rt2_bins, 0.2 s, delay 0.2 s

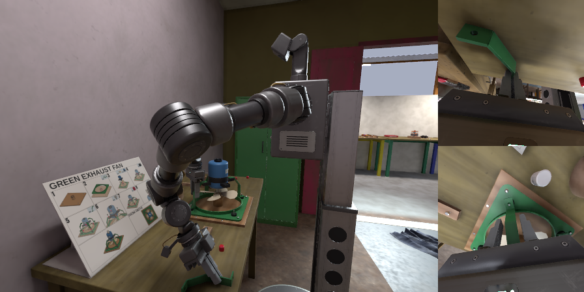R 481 99 96, 0 0 -100, 76 -65 0, 36. L 235 462 18, -57 -4 -82, 7 -100 0, 3. Base. Camera 51 950 459, 34 -93 -14, -94 -34 0

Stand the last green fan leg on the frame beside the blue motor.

0 128 128 144 128 128 128 171 129 128 142 129 124 123 255 128 128 128
